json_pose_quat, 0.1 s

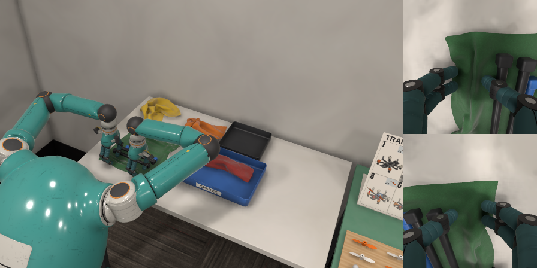R 402 -89 20, 0 0 -100, -98 22 0, 32, tips 0 -25 145, 12 24 146, -12 24 147. L 418 52 19, 0 0 -100, 99 -13 0, 32, tips 0 25 146, 12 -24 147, -12 -24 146. Base. Camera -546 -745 1163, 71 29 -64, 42 -91 5
{"right": {"position": [0.402, -0.089, 0.020], "rotation": [0.002, 0.625, -0.781, 0.001], "gripper": 0.032, "thumb": [0.000, -0.025, 0.145], "index": [0.012, 0.024, 0.146], "middle": [-0.012, 0.024, 0.147]}, "left": {"position": [0.418, 0.052, 0.019], "rotation": [0.001, 0.753, 0.658, 0.002], "gripper": 0.032, "thumb": [0.000, 0.025, 0.146], "index": [0.012, -0.024, 0.147], "middle": [-0.012, -0.024, 0.146]}, "base": [0.000, 0.000, 0.000]}

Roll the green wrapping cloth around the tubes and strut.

{"right": {"position": [0.402, -0.089, 0.015], "thumb": [0.000, -0.025, 0.146], "middle": [-0.012, 0.024, 0.146]}, "left": {"position": [0.418, 0.052, 0.014]}}
